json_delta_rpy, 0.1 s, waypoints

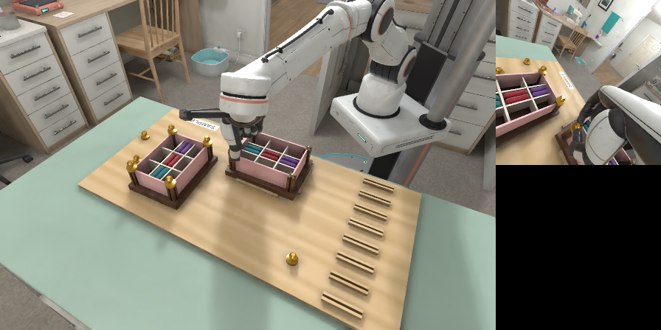R 676 163 94, 0 -1 -100, -30 -95 1, 3, tips 25 49 153, 26 83 156, 9 64 89, -14 61 80, -29 52 83. Camera 853 740 632, -25 -67 -70, -94 35 1

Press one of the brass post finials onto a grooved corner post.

{"arm": {"position": {"x": -0.7, "y": 1.6, "z": -5.9}, "grip": 0.00, "thumb": {"thumb_x": 1.0, "thumb_y": 6.8, "thumb_z": -3.1}, "index": {"index_x": 1.0, "index_y": -6.5, "index_z": -3.2}, "middle": {"middle_x": 0.0, "middle_y": -0.5, "middle_z": 0.8}, "ring": {"ring_x": -0.2, "ring_y": -0.6, "ring_z": 0.0}, "little": {"little_x": 0.9, "little_y": 0.1, "little_z": 0.1}}}
